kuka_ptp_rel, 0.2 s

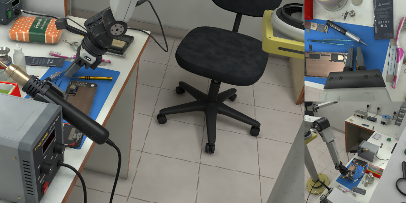R joints 7 69 95 -37 -23 16, 642 -19 24, 58 17 -80, 28 -96 0, 8. Camera 297 784 581, 11 -80 -59, -97 -21 11

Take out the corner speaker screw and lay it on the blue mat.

PTP_REL {A1 0.04, A2 0.49, A3 -0.31, A4 0.19, A5 -0.15, A6 -0.25}
GRIP(8.9)
